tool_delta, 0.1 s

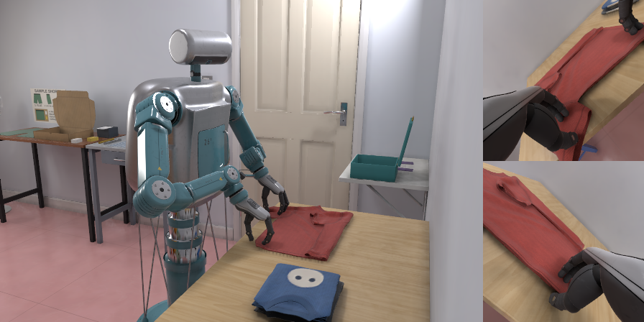R 52 560 1245, 0 100 0, 91 0 -41, 33, tips 15 23 124, 21 71 125, 4 71 126. L 121 561 1503, -1 100 0, -91 -1 41, 33, tips 15 -23 125, 21 -71 125, 4 -71 126. Base. Camera 580, 0 24 97, 100 0 0

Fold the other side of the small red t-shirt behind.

R500500503500500500501t499501500i500500500m500500500 L500500503500500500499t500500500i500500500m500500500 B500500500
